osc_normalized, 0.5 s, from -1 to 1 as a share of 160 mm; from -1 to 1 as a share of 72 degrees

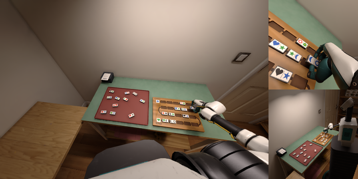R 334 -594 55, 0 0 -100, 94 -35 0, 13, tips 17 27 106, 17 66 108, 6 45 62, -10 42 56, -22 41 51. Base. Camera 67 -23 744, 65 -14 -75, -21 -98 0

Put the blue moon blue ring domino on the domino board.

[0.003, 0.020, -0.169, -0.001, -0.007, 0.014, 1.00, 0.000, 0.000, 0.000, 0.000, 0.000, 0.000, 0.000, 0.000, 0.000, 0.000, 0.000, 0.000, 0.000, 0.000, 0.000, 0.000, 0.000, 0.000]
